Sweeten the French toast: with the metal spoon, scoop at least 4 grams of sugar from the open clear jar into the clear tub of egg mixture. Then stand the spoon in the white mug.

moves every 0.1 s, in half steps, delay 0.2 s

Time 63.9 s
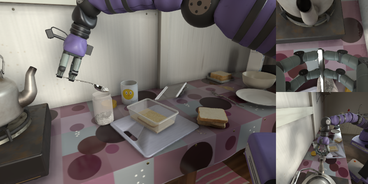C522 R440539387458590487462495593007t518487630i518510630m482510630r482489631e538484353

R570510491496496498500i500495497r500505496
R570520491496498500500
R570528491496498500500
R570534491494498502500e542458496
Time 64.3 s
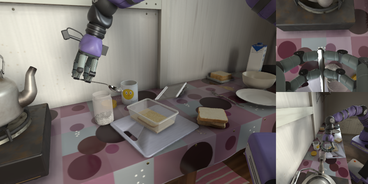C522 R453541384460590485460497592007t518487630i518510630m482510630r482489631e547471351

R570536493494500502500e540466499
R568534492496500500500
R554526494496498500500
R536518495
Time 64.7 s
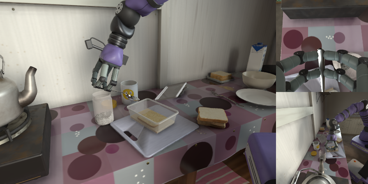C522 R469548382458589481460500591007t518487630i518510630m482510630r482489631e557461351

R518510497498500500500
R506502498
hold
hold
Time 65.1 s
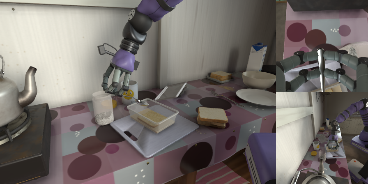C522 R476552381458588480459502591007t518487630i518510630m482510630r482489631e562458352

hold
R508494504496500508500
R518488509491498518500
R531482515487498528500
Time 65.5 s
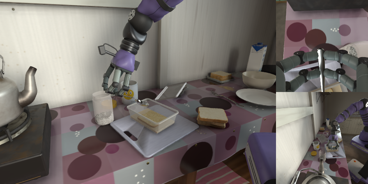C522 R476552382456587478459502591007t518487630i518510630m482510630r482489631e564457353

R535480517483498535500
R537478519483500537500
R539480519483500535500
R539482517485498531500i500496498m500498499
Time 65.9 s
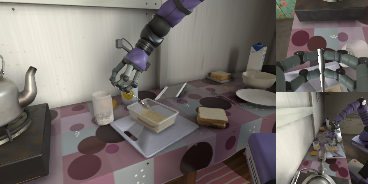C522 R482548385439573470458502591007t518487630i518510630m482510630r482489631e573456360

R539482519485498527500
R539482519485500527500
R539484517487500528500
R535482517489500526500e531514529
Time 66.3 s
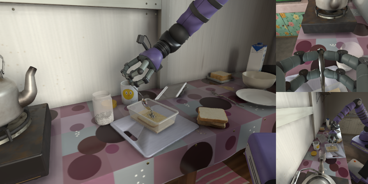C522 R491542389423550461457503590007t518487630i518511630m482510630r482489630e587457371

R529480515489500524500e525512523
R518478511491500516500
R500470508496502506500
R470454507500504500500
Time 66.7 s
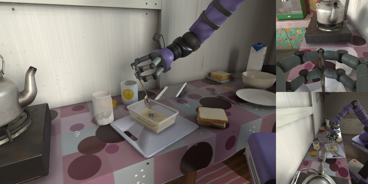C522 R497538393416534459457503590007t518487630i518511630m482510630r482490630e593459375

R444442508502506494500
R426434507502508490500
R420434509504510490500
R413450513504512488500
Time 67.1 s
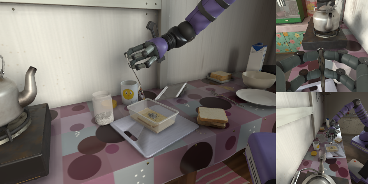C522 R489527395415536462460503592007t518487630i518511630m482510630r482490630e591457372

R407470515504514488500
R399488514506514488500
R401498514506514488500
R417502513504512488500
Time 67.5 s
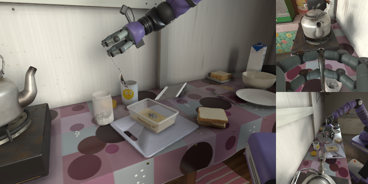C522 R466518398416546472470503595007t518487630i518511630m482510630r482490630e578458367

R442502510502508492500
R472502505
R492500502502502500500
hold
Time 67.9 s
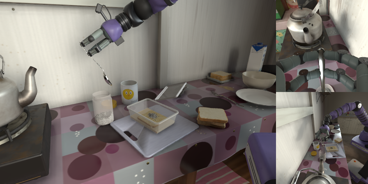C522 R452519400417551477475503597007t518487630i518511630m482510630r482490630e569463367

R500500498
hold
R502500502
R502502506498504502500
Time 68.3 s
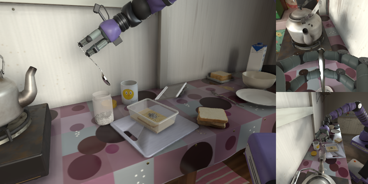C522 R452519399417551478475502597007t518487630i518511630m482510630r482490630e568463366

R500508508496508508500
R496516512491510516500
R493524514489514524500e517516531
R500536512489514528500
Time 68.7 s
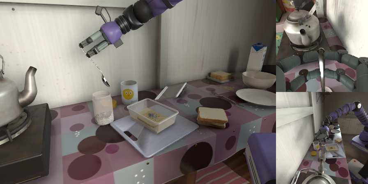C522 R451521402413545481481505598007t518487630i518511630m482510630r482490630e570464369

R512550506491508530500
R516562505495504528500t500502500i500495498m500497498
R514570503497500524500
R510570500497498518500
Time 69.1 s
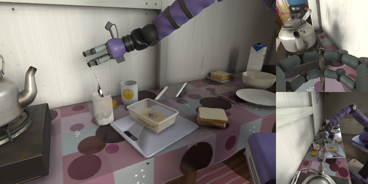C522 R452529404405527485486508599007t518487630i518511630m482510630r482490630e575469377

R508564502498500512500
R504554498500500508500
R502540498500500502500
R500528500500500492500
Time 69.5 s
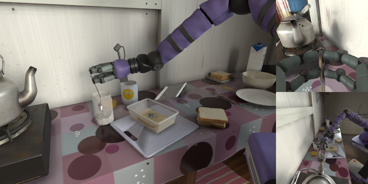C522 R454544404402515484485509599007t518487631i518511631m482510630r482489630e577482388

R496520498503500480500
R492512496505500474500
R488508496505498472500
R488510496505498472500
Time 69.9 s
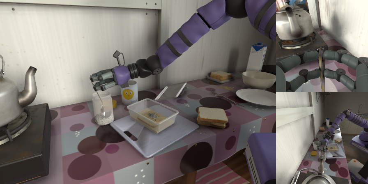C522 R454550404404524485486509599007t518487631i518511631m482510630r482489630e575485389

R488510494505500470500
R488506494503502470500
R484496497501502472500
R478488499501502474500
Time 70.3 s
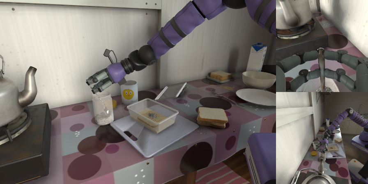C522 R452553403412544485487508599007t518487631i518511631m482510630r482490630e569479381

R472486499501504472500
R468486497503504470500
R468488495505502470500
R472492493507498470500
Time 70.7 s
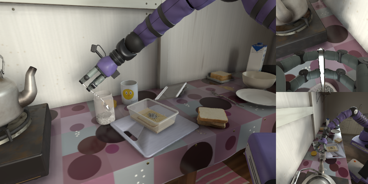C522 R446551403424564488491509599007t518487631i518511631m482510630r482489630e554475367

R472496487509496472500
R474496487509496476500
R474486491507498482500
R476474493505498486500
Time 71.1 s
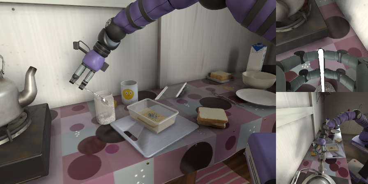C522 R440550401438578490490505599007t518487631i518511631m482510630r482489630e545480360

R478462493502500488500
R486462491504496488500
R495468482509490486500
R499476470511484486500
